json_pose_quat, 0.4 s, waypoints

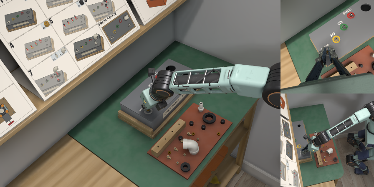R 613 337 923, 53 1 -85, 1 -100 0, 10. Base. Camera -160 704 1871, 64 -28 -71, -49 -87 -10
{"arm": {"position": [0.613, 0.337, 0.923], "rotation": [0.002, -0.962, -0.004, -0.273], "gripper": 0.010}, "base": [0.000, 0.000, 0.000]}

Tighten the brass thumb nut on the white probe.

{"arm": {"position": [0.612, 0.336, 0.923], "rotation": [-0.058, -0.941, 0.198, -0.268], "gripper": 0.020}}
